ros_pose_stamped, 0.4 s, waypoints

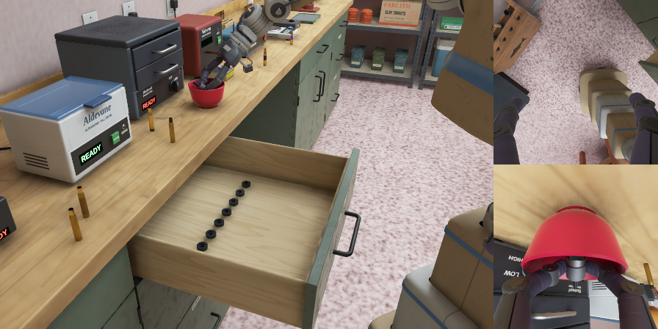R 382 -723 230, 71 0 -71, 1 100 0, 16, tips 0 -16 145, 0 17 146. L 454 279 436, 0 0 -100, 0 -100 0, 126, tips 0 75 146, 0 -74 147. Camera 717 340 637, -35 -79 -51, -91 40 0
right_pose: {position: {x: 0.3817, y: -0.7232, z: 0.2300}, orientation: {x: 0.003, y: 0.924, z: 0.000, w: 0.382}}
right_gripper: {position: 0.0164}
right_thumb: {thumb_x: 0.0000, thumb_y: -0.0165, thumb_z: 0.1451}
right_index: {index_x: 0.0000, index_y: 0.0165, index_z: 0.1459}
left_pose: {position: {x: 0.4537, y: 0.2791, z: 0.4364}, orientation: {x: -1.000, y: 0.000, z: 0.001, w: 0.001}}
left_gripper: {position: 0.1261}
left_thumb: {thumb_x: 0.0000, thumb_y: 0.0746, thumb_z: 0.1460}
left_index: {index_x: 0.0000, index_y: -0.0740, index_z: 0.1466}

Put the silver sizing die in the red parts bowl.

right_pose: {position: {x: 0.3818, y: -0.7235, z: 0.2251}, orientation: {x: 0.003, y: 0.924, z: -0.001, w: 0.382}}
right_gripper: {position: 0.0234}
right_thumb: {thumb_x: 0.0000, thumb_y: -0.0204, thumb_z: 0.1453}
right_index: {index_x: 0.0000, index_y: 0.0195, index_z: 0.1459}
left_pose: {position: {x: 0.4536, y: 0.2791, z: 0.4364}, orientation: {x: -1.000, y: 0.000, z: 0.001, w: 0.000}}
